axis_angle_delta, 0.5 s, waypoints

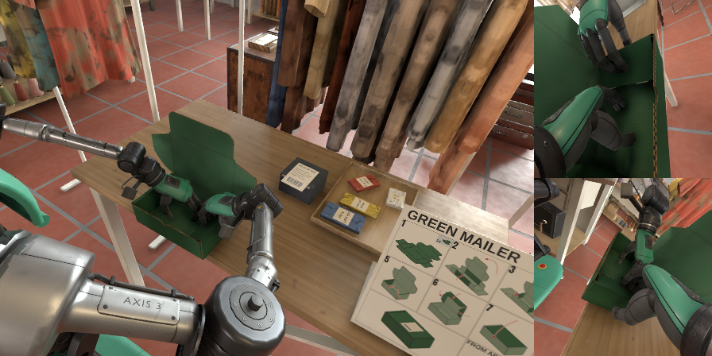R 443 -192 59, 0 17 -99, 10 98 17, 44, tips 15 20 124, 21 78 125, 4 80 125, -13 77 122, -28 78 110. L 456 -62 17, 0 0 -100, -50 86 0, 53, tips 15 -13 124, 23 -82 125, 6 -81 125, -9 -41 65, -22 -39 58. Base. Camera 26 -529 714, 68 32 -66, 49 -87 7

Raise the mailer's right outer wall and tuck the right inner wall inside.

right position: 0.2 -0.9 -1.3; rotation: -0.94 0.03 0.33 11.8; gripper: 3.1; thumb: 0.0 0.6 -0.1; index: 0.0 -0.6 0.0; middle: 0.0 -0.6 0.0; ring: 0.0 -0.1 0.0; little: 0.0 -0.6 0.0
left position: -0.2 0.3 -1.4; rotation: 0.16 0.95 -0.25 0.3; gripper: 5.5; thumb: 0.0 0.1 0.0; index: 0.0 -0.1 0.0; middle: 0.0 -0.1 0.0; ring: 0.0 0.0 -0.1; little: 0.0 0.0 -0.1
base: 0.0 0.0 0.0
